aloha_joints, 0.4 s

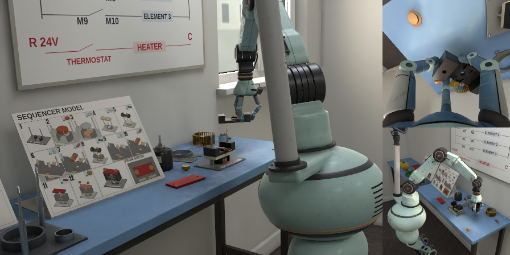R joints 45 32 93 8 49 -88, 371 -382 130, 1 0 -100, 79 61 1, 47, tips 0 -23 145, 31 18 146, -31 17 146. Torso joints 279. Base. Camera -560 1165 445, 60 -77 -19, -79 -61 -4
[0.788, 0.564, 1.617, 0.135, 0.859, -1.533, 0.33, 0.000, -0.023, 0.145, 0.031, 0.018, 0.146, -0.031, 0.017, 0.146, 0.279, 0.000, 0.000, 0.000]

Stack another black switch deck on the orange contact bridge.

[0.704, 0.398, 1.832, 0.148, 0.812, -1.921, 0.23, 0.000, -0.011, 0.140, 0.010, 0.009, 0.139, -0.010, 0.008, 0.139, 0.279, 0.000, 0.000, 0.000]
